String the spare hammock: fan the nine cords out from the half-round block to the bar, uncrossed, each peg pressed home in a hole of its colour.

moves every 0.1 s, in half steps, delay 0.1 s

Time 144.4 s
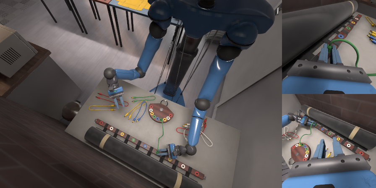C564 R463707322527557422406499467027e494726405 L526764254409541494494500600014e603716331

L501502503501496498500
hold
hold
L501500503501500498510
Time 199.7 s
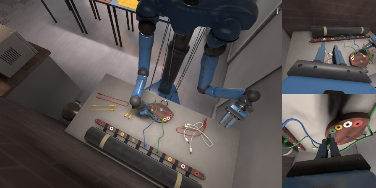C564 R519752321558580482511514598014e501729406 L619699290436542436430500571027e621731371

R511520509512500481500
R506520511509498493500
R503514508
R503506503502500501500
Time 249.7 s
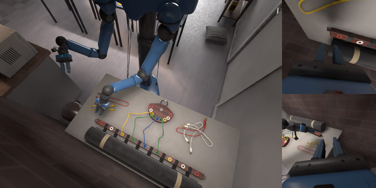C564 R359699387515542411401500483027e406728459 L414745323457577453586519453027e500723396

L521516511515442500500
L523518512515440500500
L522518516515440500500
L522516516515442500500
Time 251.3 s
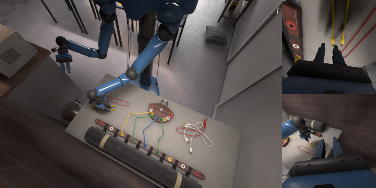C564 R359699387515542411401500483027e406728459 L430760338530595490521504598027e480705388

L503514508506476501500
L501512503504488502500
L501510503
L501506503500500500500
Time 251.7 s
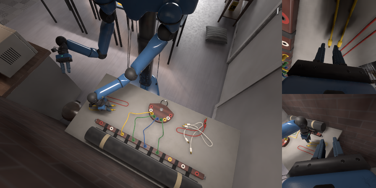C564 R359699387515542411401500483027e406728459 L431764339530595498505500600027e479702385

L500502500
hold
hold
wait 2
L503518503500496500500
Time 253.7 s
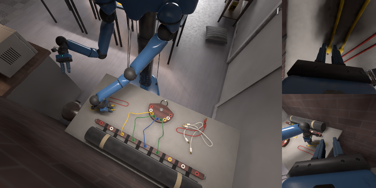C564 R359699387515542411401500483027e406728459 L432773339531595500501500600016e477699384

hold
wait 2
L498494499499504502500
L494488498499506502500
L491482496499510502500
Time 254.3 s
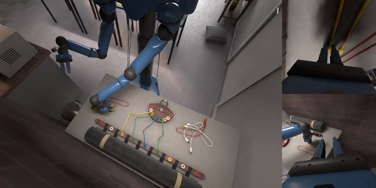C564 R359699387515542411401500483027e406728459 L431773339531595499502500600014e478700384

L486476492499514502500
L482472490499520502500
L479466489498524504500
L477460488497528503500
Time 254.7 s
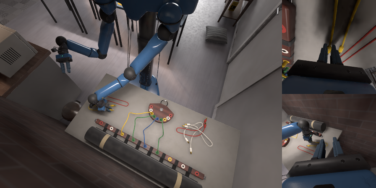C564 R359699387515542411401500483027e406728459 L428768338529596496513501599014e477699384

L474454484496534505500
L469446482496540505500
L466442483495544502500
L461434483493550501500
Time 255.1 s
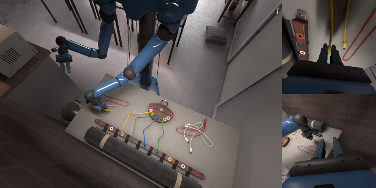C564 R359699387515542411401500483027e406728459 L422758334523596486538504592014e476699385

L460428481491554501500
L460424481490556498500
L463422484488558497500
L466422488485560494500
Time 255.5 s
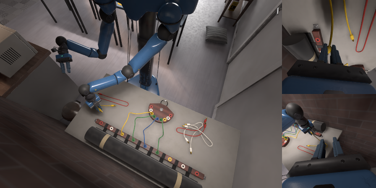C564 R359699387515542411401500483027e406728459 L414742330515595472571509570014e473697387

L471420487484560491500
L473416491483558488500
L476416494481556488500
L482416497480556485500
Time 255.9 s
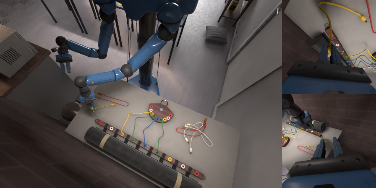C564 R359699387515542411401500483027e406728459 L407724328504590457595510530014e471696389

L487414499479556482500
L493412501476554481500
L498412504475552478500
L506412507474550476500
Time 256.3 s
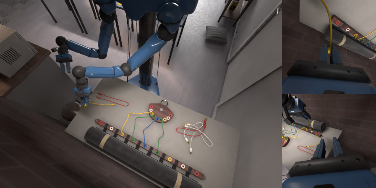C564 R359699387515542411401500483027e406728459 L404705327494582443599499487014e470696392

L511412509472550475500
L517414512471548472500
L523416512470544469500
L530416515469542467500
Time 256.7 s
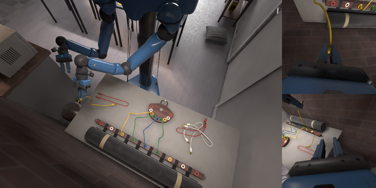C564 R359699387515542411401500483027e406728459 L406686329484571431585474454014e470697394

L535416520467540466500
L543420521468538464500
L551422522466536462500
L558426523465534461500
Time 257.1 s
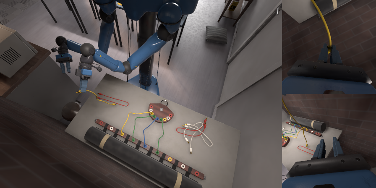C564 R359699387515542411401500483027e406728459 L414667333477557421557443441014e470699397

L561430524465530461500
L568434523465524459500
L574438521467516460500
L579444519470508463500
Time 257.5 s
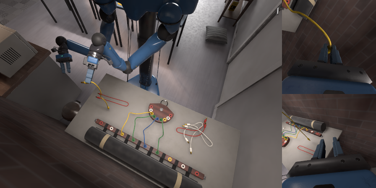C564 R359699387515542411401500483027e406728459 L427652339473543414523416451014e470701400

L585450515473500467500
L592458509477492468500
L600464506480486472500
L606470502484478476500
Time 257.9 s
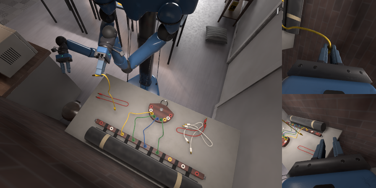C564 R359699387515542411401500483027e406728459 L446641342481531407498405469014e470701401

L610476497487472479500
L614480493492466483500
L620486491493460486500
L623490488493456491500
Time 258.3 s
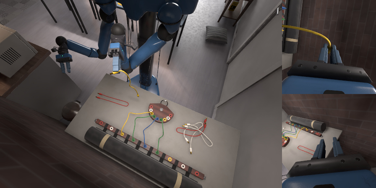C564 R359699387515542411401500483027e406728459 L470635342503523403488403477014e471702400

L627492483493452495500
L632494481493448497500
L636498482493446497500
L638500483492446494500
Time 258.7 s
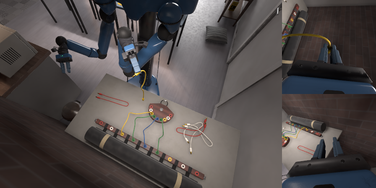C564 R359699387515542411401500483027e406728459 L498633339537517409491403478014e476703392

L638498483492448494500
L634498486491448492500
L632500487491448490500
L625508488494452489500
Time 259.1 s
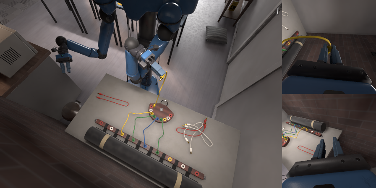C564 R359699387515542411401500483027e406728459 L528633336570509430494402481014e490708380

L619516492495458487500
L613524494498464484500
L606532496503470484500
L596544495507476483500
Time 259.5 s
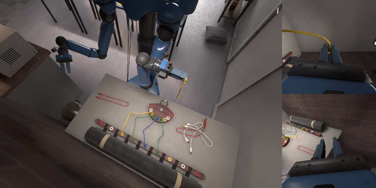C564 R359699387515542411401500483027e406728459 L555637334590499456490402482014e510715375

L585554491511480481500
L572562485517486481500
L559570480521494483500
L544576473526500485500
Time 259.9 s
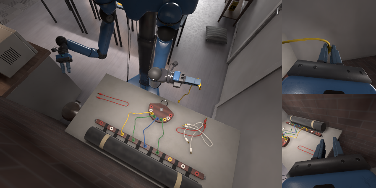C564 R359699387515542411401500483027e406728459 L574648332595489469480406472014e527726385

L532580466530504487500
L517584455531508489500
L503586447534512493500
L492584438536514492500
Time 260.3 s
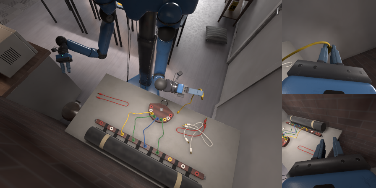C564 R359699387515542411401500483027e406728459 L581666324593486465470417454014e534732400

L483580429536516492500
L472572418534516491500
L463566410534516491500
L455560402532514492500
